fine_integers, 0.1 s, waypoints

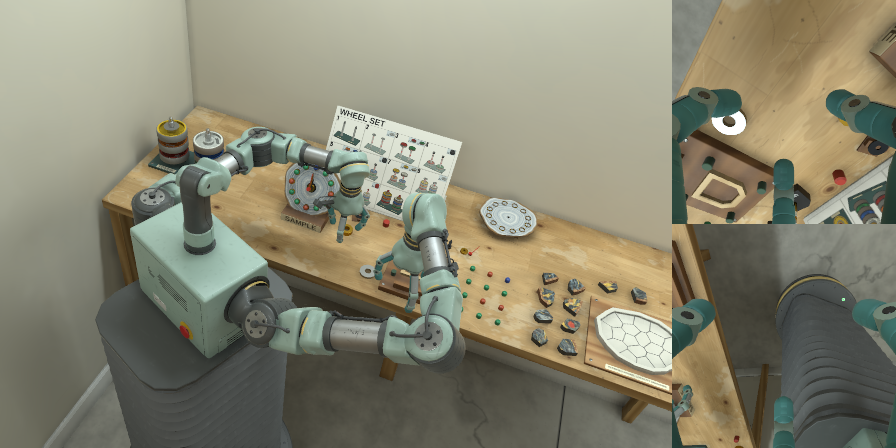R 353 -334 311, 0 1 -100, -99 17 0, 110, tips 0 -63 147, 54 31 147, -54 31 147. L 527 7 121, -1 1 -100, -1 100 1, 70, tips 0 43 146, 37 -22 145, -37 -22 145. Base. Camera -492 -802 1409, 55 46 -70, 70 -71 10
35269,-33428,31086,-20213,24003,89,10968,0,-6306,14685,5443,3142,14672,-5433,3113,14668,52745,709,12058,214,-31350,-123,7003,0,4292,14551,3747,-2163,14535,-3706,-2153,14509,0,0,0

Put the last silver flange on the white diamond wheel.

35275,-33326,31108,-20215,24000,87,11081,0,-6412,14680,5515,3175,14658,-5463,3181,14658,54092,-5476,8721,2538,-31263,-7,6978,0,4296,14549,3743,-2150,14542,-3701,-2140,14516,3,-2,-3
